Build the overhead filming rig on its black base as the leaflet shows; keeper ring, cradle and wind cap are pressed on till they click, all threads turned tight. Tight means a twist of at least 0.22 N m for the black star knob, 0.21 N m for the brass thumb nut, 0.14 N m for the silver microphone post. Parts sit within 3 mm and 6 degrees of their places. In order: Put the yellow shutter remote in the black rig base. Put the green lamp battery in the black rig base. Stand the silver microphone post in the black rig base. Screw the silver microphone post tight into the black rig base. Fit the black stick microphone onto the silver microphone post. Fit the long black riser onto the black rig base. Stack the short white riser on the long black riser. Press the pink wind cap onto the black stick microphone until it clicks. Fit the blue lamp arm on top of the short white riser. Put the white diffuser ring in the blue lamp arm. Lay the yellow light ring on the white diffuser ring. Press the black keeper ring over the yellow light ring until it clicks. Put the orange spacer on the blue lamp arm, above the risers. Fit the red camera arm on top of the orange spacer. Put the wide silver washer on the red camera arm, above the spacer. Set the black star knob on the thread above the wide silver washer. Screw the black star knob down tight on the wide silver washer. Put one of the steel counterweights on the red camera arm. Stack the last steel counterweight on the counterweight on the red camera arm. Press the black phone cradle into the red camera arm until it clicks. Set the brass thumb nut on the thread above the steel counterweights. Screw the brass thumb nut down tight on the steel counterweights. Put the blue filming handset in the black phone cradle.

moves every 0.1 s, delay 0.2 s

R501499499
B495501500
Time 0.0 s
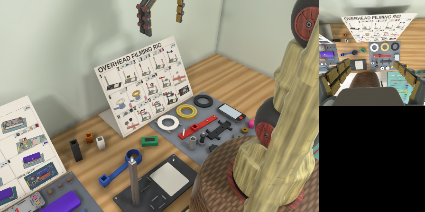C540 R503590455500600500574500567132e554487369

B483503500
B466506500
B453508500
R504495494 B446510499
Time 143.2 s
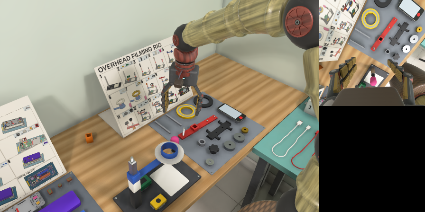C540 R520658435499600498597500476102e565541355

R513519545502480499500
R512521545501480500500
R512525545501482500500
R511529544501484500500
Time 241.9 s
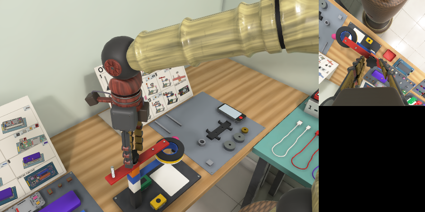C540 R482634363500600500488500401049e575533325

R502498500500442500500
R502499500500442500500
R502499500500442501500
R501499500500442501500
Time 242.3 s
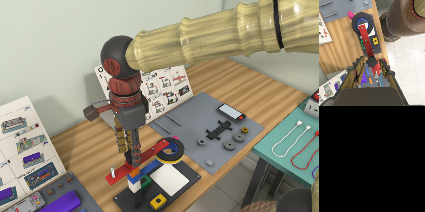C540 R482634363500600500556500417049e575533325

R501498500501442500500
R501498500501442500500
R502498500500442500500
R502498500500442500500
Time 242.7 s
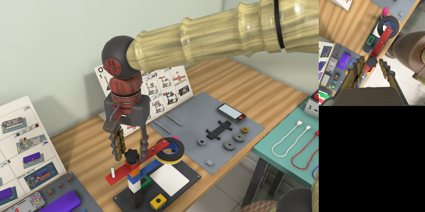C540 R482634363500600500599500483049e575533325

R502498500500442500500
R501499500501442500500
R501499500500442500500
R501499500500442500500
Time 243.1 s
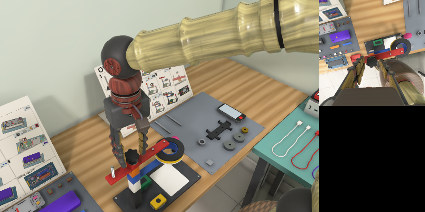C540 R482634363500600500580500560049e575533325

R502498500500442501500
R502498500501442501500
R502498500501442501500
R501498500501442500500
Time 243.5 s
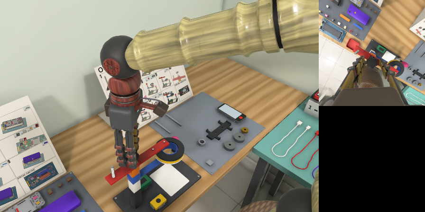C540 R482634363500600500513500599049e575533326

R501499500500442500500
R501499500500442500500
R502499500500442500500
R502498500501442500500
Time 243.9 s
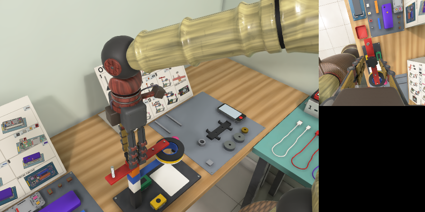C540 R482634363500600500437500578049e575533325

R501498500501442500500
R501498500500442501500
R501499500500450501500
R502499500500471500500
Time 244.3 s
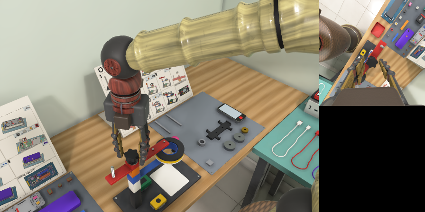C540 R482634363500600500400500509049e575533325

R502498499500489500500
hold
hold
R502499500500501500478
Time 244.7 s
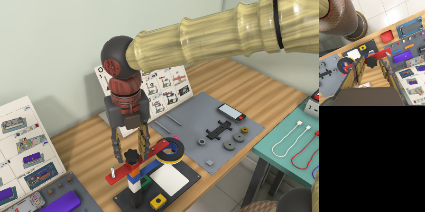C540 R482634363500600500407500463049e575533326

hold
hold
R501498500
hold
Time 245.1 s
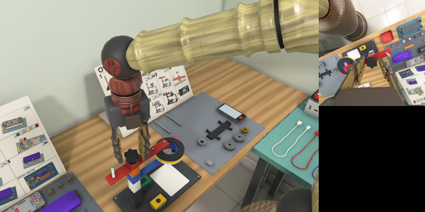C540 R482634363500600500407500463049e575533325

hold
hold
hold
hold
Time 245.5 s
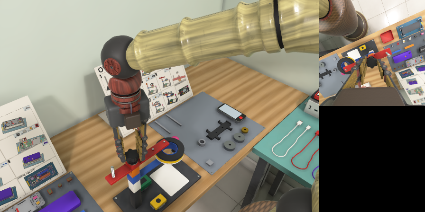C540 R482634363500600500407500463034e575533326

R501499500500500500490
R501499500500501500500
R501499500500518500500
R501499500500539500500
R501499500500553500500
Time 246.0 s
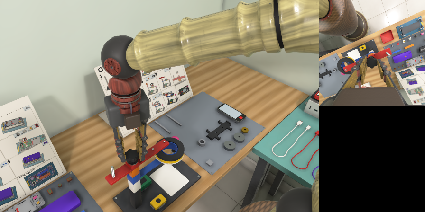C540 R482634363500600500407500463034e575533326

R501499500500556500500
R501499500500556500500
R502499500500556500500
R502499500500557500500
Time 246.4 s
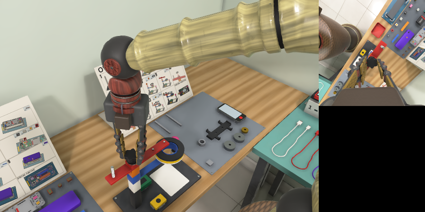C540 R482634363500600500403500525033e575533326

R502499500499557500500
R502499500499557500500
R502499500499556500500
R502499500499556500500
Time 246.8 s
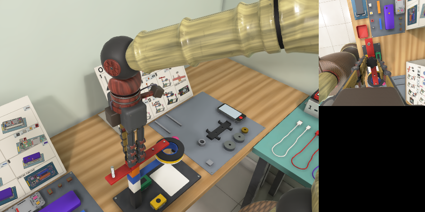C540 R482634363500600500441500581033e575533325

R502499500499557500500
R502499500499557500500
R502499499499557501500
R502499499499557501500
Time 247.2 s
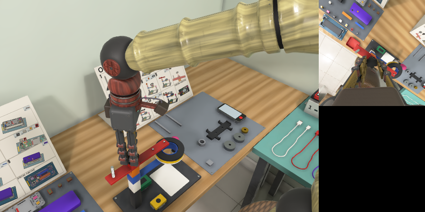C540 R482634364500600501515499599033e575533325

R502499499499557501500
R502499499499556501500
R502499499499556501500
R502499499499548501500
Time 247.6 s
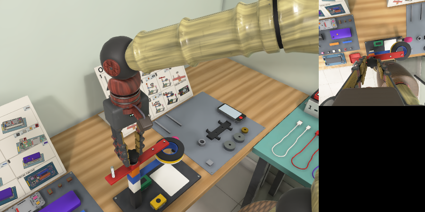C540 R482634364500600501581499559033e575533326

R502499499499537501500
R502499499499524501500
R502499499499515501500
R502499499499510501500
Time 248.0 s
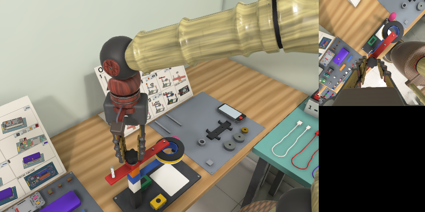C540 R482634364501600500599499488033e575533326

R501499499499509501500
R501499499499509501500
R501499499499509501500
R501499499499515501500
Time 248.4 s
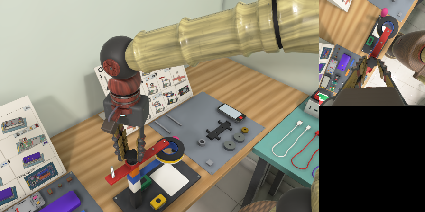C540 R482634364501600500595500470033e575533326

R501499499499521501500
R501499499499520501500
R501499499500515501500
R501499499500511501500
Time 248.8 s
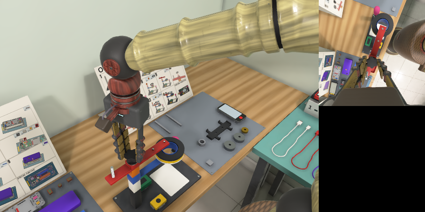C540 R482634364501600500587500451033e575533326

R501499499500510501500
R501498500500496500500
hold
hold
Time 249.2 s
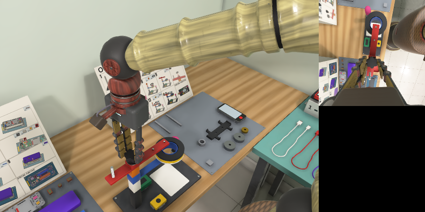C540 R482634364501600500578500437033e575533326

hold
hold
R501498500500507500500
R501498500500514500500
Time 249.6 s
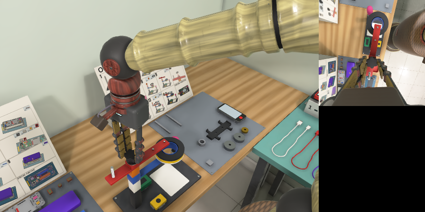C540 R482634364501600500581500442033e575533326

R501498500500518500500
R501499500500519500500
R501499500500520500500
R501498500500519500500
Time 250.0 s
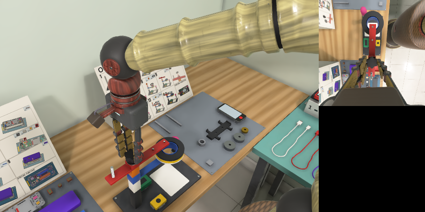C540 R482634364501600500572500431033e575533326

R501498500500512500500
R501498500500506500500
hold
hold
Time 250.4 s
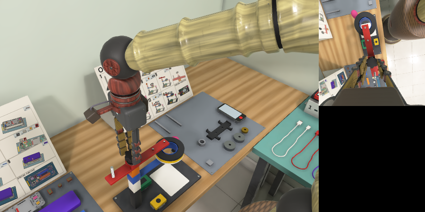C540 R482634364501600500555500417033e575533326

R501498500500501500515
hold
hold
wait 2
R502499500
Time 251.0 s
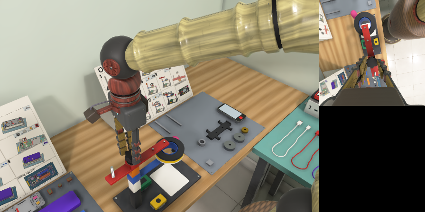C540 R482634364501600500554500416034e574533326

hold
hold
hold
hold
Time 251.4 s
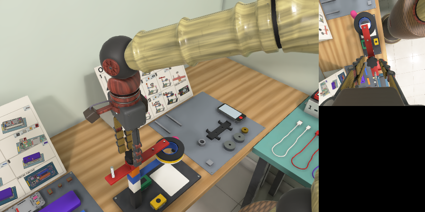C540 R482634364501600500554500416049e574533326

R506490502500500500510
R511482507
R524480516500497501500
R536486524500494501500
R544494530500491500500
R546500532501489500500
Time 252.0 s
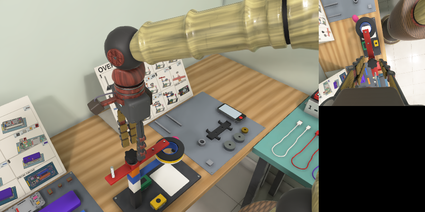C540 R486629367501600500555500416049e578532324

R547508533501486499500
R547512532501485499500
R546515532501484499500
R546517532501484499500
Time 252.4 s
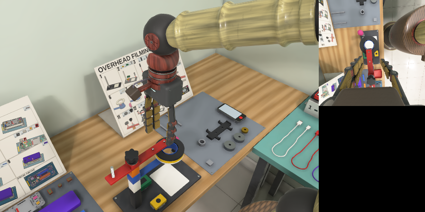C540 R501629377499600500564500424059e586532320

R546519532501484499500
R545521531501484499500
R544524531502484499500
R543525530502484499500
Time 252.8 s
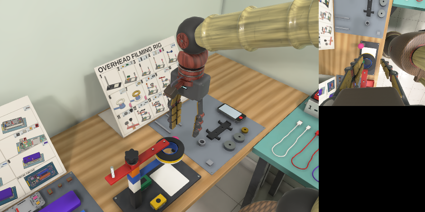C540 R521636392499600499581500442059e587533317

R543527529501484499500
R542528529501484499500
R541531529501484499500
R540532528502484499500
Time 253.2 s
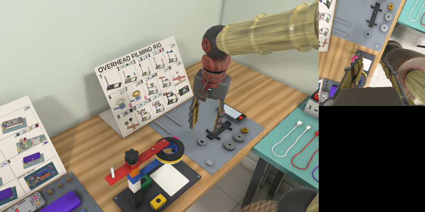C540 R538646403499600499592501461059e584534319

R539534527502485499500
R538535526502485499500
R536538525501488498500
R533540523501490498500
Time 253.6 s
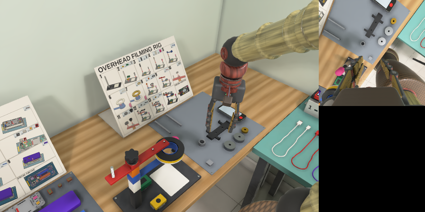C540 R554659415499600500598501481059e580535329

R526541518501494499500
R519538513
R510530506501499499500
R504521501
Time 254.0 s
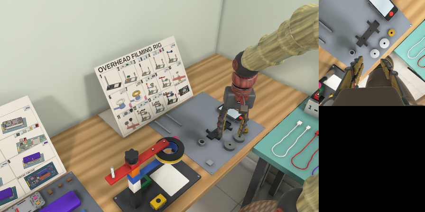C540 R567675424499600499600501495059e579538344

R500510499
R500503499
hold
hold
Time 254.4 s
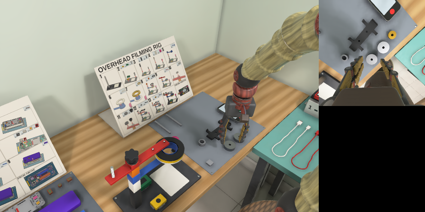C540 R569685425500600499600500496059e579541352

hold
hold
hold
R499499498
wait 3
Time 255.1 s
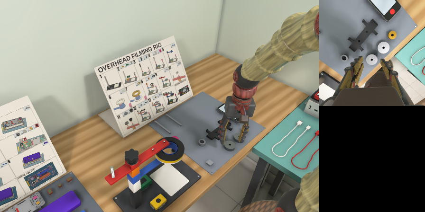C540 R569685425500600500600500496059e578541352

R500507498
R500516497
R500520497
R500516499
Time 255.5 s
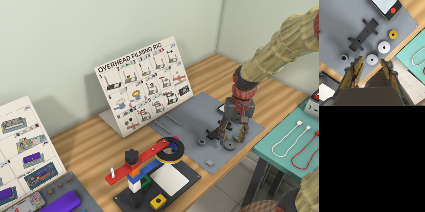C540 R569687425500600500600500496058e578542352

R500508500
R500502499
hold
hold
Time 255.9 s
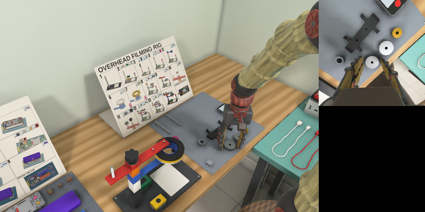C540 R569693425500600500600500496059e578544357

hold
R500498499500500500476
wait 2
R501499499
hold
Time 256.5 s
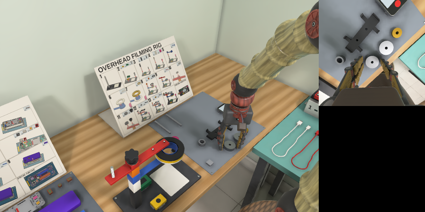C540 R569693425500600500600500496059e578544357

hold
hold
hold
hold
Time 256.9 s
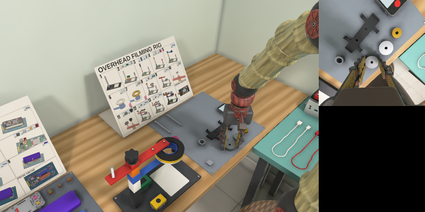C540 R569693425500600500600500496042e578544357

R500498499501500500490
hold
hold
hold
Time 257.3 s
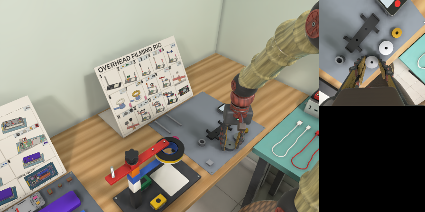C540 R569693425500600500600500496042e578544357

hold
hold
R500489499
R498479498500499500500
R493465494500496500500
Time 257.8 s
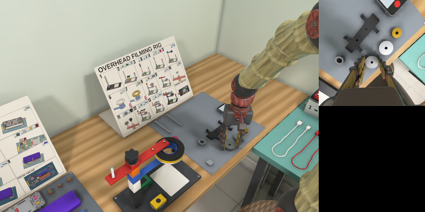C540 R569693425500600501600500496042e578544356

R486458487499492500500
R478452483500487500500
R472452479500483500500
R468454476499476500500
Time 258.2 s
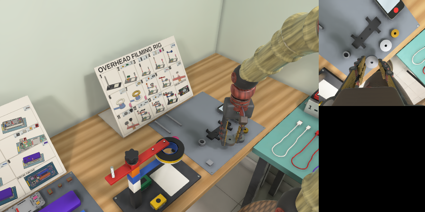C540 R567684423500600501600500499042e578540347

R466456474499470501500
R465459473499466501500
R464461472499466501500
R462463472499466500500
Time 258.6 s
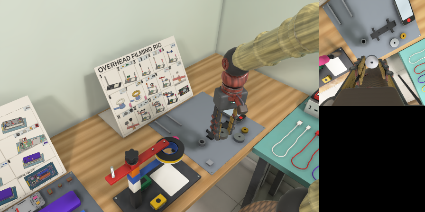C540 R554664414501600501595499531042e580535330

R461464471499466500500
R460465470499465501500
R460466470499465501500
R460469469499466501500
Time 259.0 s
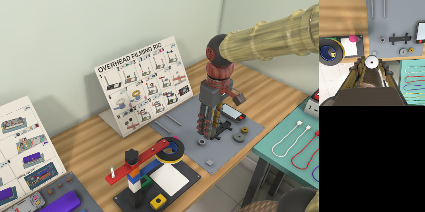C540 R539650403501600501571498571042e584534320

R459470469499466501500
R458471469499466501500
R458472468499465501500
R457473468499465501500
